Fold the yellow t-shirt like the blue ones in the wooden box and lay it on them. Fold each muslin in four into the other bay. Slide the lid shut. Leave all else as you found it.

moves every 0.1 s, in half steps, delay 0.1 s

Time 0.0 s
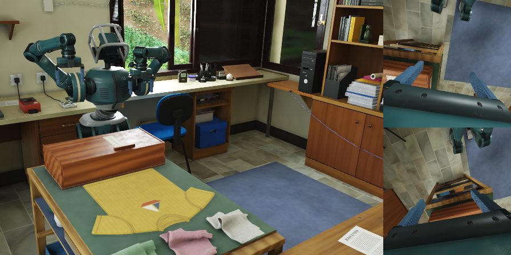C519 R353611728500600500585500552110e292579767 L439626748500600500586500551110e463584819

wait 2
B501501499
B501503498
B502504497
B502505496
B503506496
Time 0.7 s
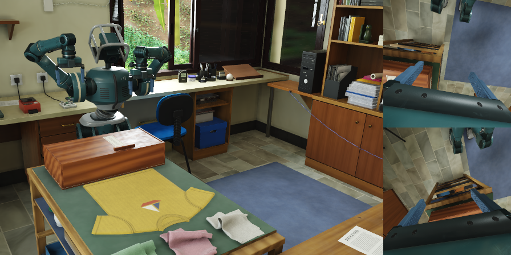C519 R353611728500600500586500552110e293579768 L439626748500600500586500551110e464584818

B504508495
B504509494
B505510492
B505512491
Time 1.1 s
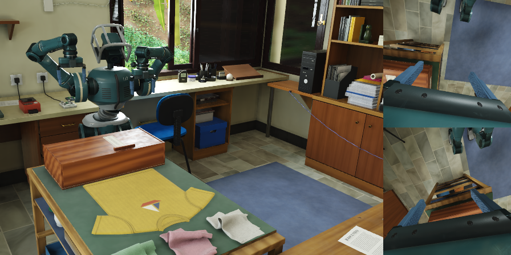C519 R355611729500600500587500550110e296579770 L442626747500600500587500549110e468584817

B506513491
B506514490
B507515489
B508516488
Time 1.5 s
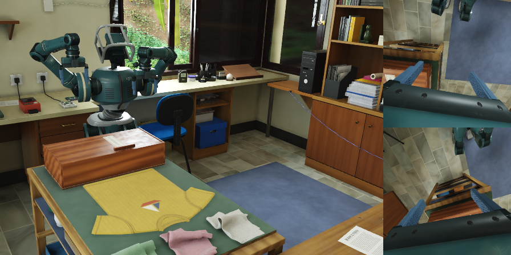C519 R358611730500600500588500547110e300579773 L445626746500600500588500547110e473584815

B509517488
B509519487
B509520486
B510521485
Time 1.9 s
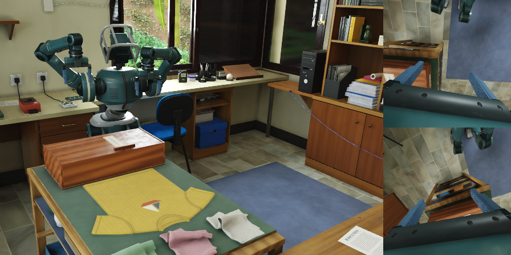C519 R362611731500600500590500544110e306579777 L450626744500600500590500543110e481584811

B510522484
B511523483
B511524483
B512525482
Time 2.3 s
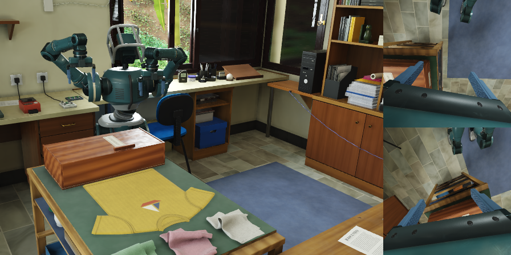C519 R366611733500600500592500540110e312579780 L454626742500600500592500539110e488584808

B513526481
B513527481
B513528480
B514529479
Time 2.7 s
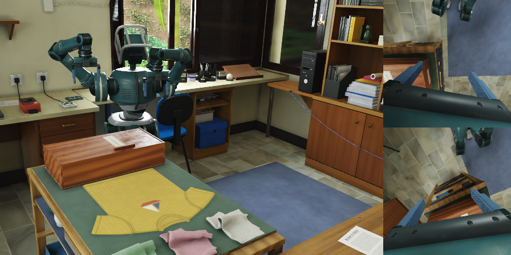C519 R372611734500600500594500535110e320579785 L461626738500600500594500534110e498584803

B515530478
B515531478
B515532478
B515532477
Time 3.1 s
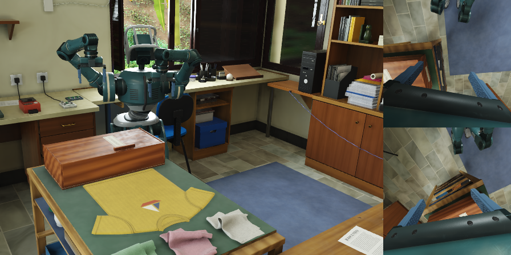C519 R380611736500600500596500528110e334579790 L469626733500600500596500527110e512584794

B516533476
B517534475
B517535475
B517535475
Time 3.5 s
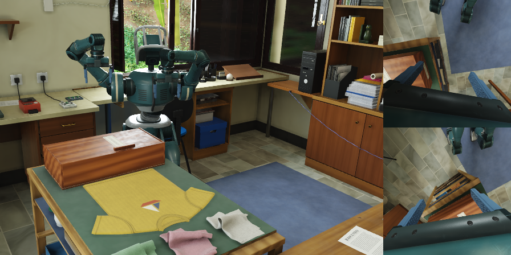C519 R387611737500600500598499522110e343579794 L475626729500600500598500521110e521584787

B517536474
B518536473
B518537473
B518538473
